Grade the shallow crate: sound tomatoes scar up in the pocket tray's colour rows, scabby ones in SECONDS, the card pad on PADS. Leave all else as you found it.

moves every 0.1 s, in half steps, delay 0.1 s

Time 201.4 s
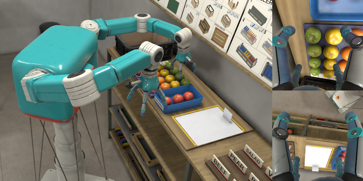C535 R518683493499600500524500597126t500427623i572500623m500572623r428500623e465634446 L570712616509599507463509408117t500565623i566500624m500434624r434500623e516670664

L443414465487500518500t500502500
L442414463491500513500e497452497
L446422467493500508500e495438496
L457434476e492446501
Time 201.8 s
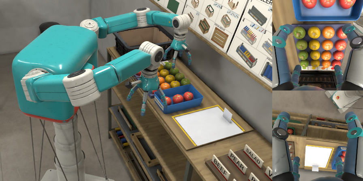C535 R518683493499600500524500597126t500427623i572500623m500572623r428500623e465634446 L559695609501600500462500407119t500567623i566500623m500433624r433500623e515660664

L471456485e494464498
L487478494e498482496
Le500502500
hold
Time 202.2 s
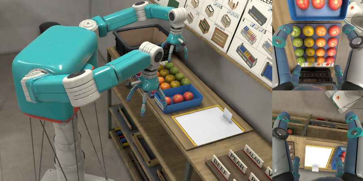C535 R518683493499600500524500597126t500427623i572500623m500572623r428500623e465634446 L556691607500600500462500407119t500567623i566500623m500433624r433500623e515655664

hold
hold
hold
hold
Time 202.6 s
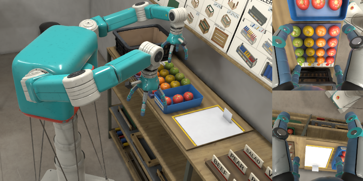C535 R518683493499600500524500597126t500427623i572500623m500572623r428500623e465634446 L556691607500600500462500407119t500567623i566500623m500433624r433500623e515655664

hold
hold
hold
hold
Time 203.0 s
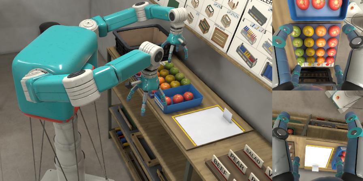C535 R518683493499600500524500597126t500427623i572500623m500572623r428500623e465634446 L556691607500600500462500407119t500567623i566500623m500433624r433500623e515655664

hold
hold
hold
hold
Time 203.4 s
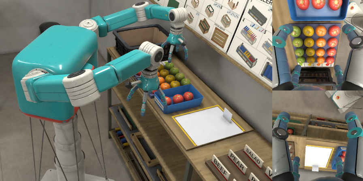C535 R518682493499600500524500597126t500427623i572500623m500572623r428500623e465634446 L556691607500600500462500407119t500567623i566500623m500433624r433500623e515655664

hold
hold
hold
hold
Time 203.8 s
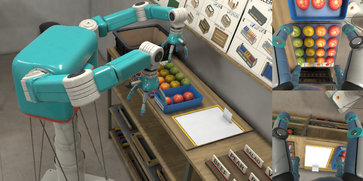C535 R518682493499600500524500597126t500427623i572500623m500572623r428500623e465634446 L556691607500600500462500407119t500567623i566500623m500433624r433500623e515655664

done
